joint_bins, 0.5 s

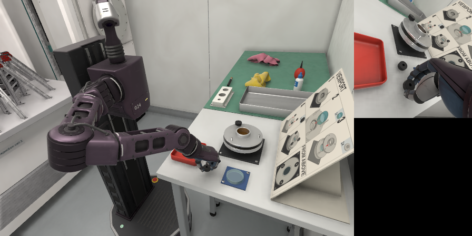R joints 105 57 -120 121 -109 36 -154, 456 -127 893, -1 0 -100, 70 72 0, 18, tips 13 24 104, 20 55 105, 5 53 104, -9 36 47, -18 35 43. Torso joints 616. Base. Camera 647 -600 1432, -43 72 -54, 88 46 -10

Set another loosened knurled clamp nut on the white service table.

121 127 128 127 119 125 132 8 128 128 128 128 128 128 128 128 129 128 128 128 128 128 128 128 128 128 128
